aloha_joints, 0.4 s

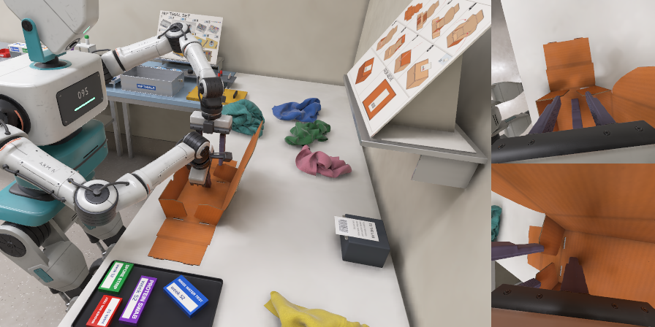R joints 67 12 -72 81 -101 71 -118, 486 100 17, 0 51 -86, 0 -86 -51, 0. L joints 116 28 -121 93 -67 72 -34, 485 142 91, 0 0 -100, 100 0 0, 62. Torso joints 315. Base. Camera 717 -814 695, -10 84 -53, 98 16 8
[2.022, 0.483, -2.106, 1.631, -1.177, 1.261, -0.598, 0.48, 1.167, 0.213, -1.252, 1.411, -1.761, 1.244, -2.061, 0.00, 0.315, 0.000, 0.000, 0.000]

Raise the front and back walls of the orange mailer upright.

[1.998, 0.472, -2.135, 1.631, -1.192, 1.216, -0.594, 0.23, 1.199, 0.218, -1.250, 1.416, -1.744, 1.293, -2.046, 0.00, 0.316, 0.000, 0.000, 0.000]
